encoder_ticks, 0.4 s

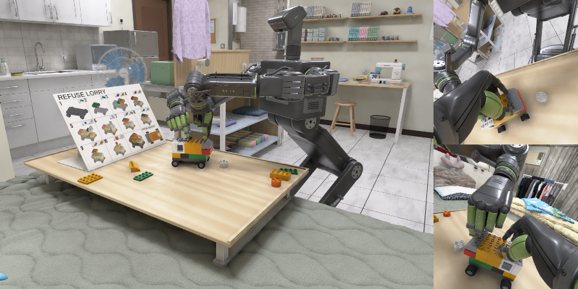R joints 60 17 -51 75 89 -52 -14, 560 74 223, -10 54 -84, 56 73 40, 5, tips 16 32 124, 16 61 126, 6 44 75, -10 41 66, -22 39 59. L joints 93 28 -92 64 130 -91 -91, 507 121 229, 0 -1 -100, 61 79 0, 18, tips 15 -22 125, 15 -66 125, 6 -44 74, -10 -40 66, -21 -39 59. Torso joints 305. Base. Camera 984 1115 529, -44 -85 -29, -89 46 0
2733,2239,1464,2907,3064,1457,1894,5,16,32,124,16,61,126,6,44,75,-10,41,66,-22,39,59,3106,2364,1002,2771,3523,1009,1011,18,15,-22,125,15,-66,125,6,-44,74,-10,-40,66,-21,-39,59,305,0,0,2048

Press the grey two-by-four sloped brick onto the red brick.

2729,2240,1463,2906,3063,1456,1891,15,12,22,126,15,61,125,6,43,75,-10,41,66,-22,39,59,3106,2363,1002,2770,3523,1009,1010,7,15,-32,123,16,-60,124,6,-44,74,-10,-40,66,-21,-39,59,305,0,0,2048
